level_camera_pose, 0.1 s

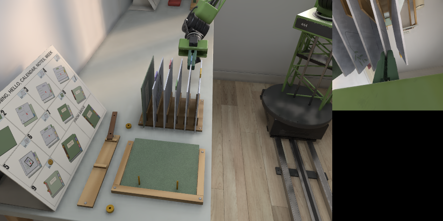R 93 507 842, -13 27 -95, 99 0 -14, 3. Base. Camera 659, 0 64 77, 100 -1 0
R523627461487527405599500486003 B500500500

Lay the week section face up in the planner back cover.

R523625460486526404599500486000
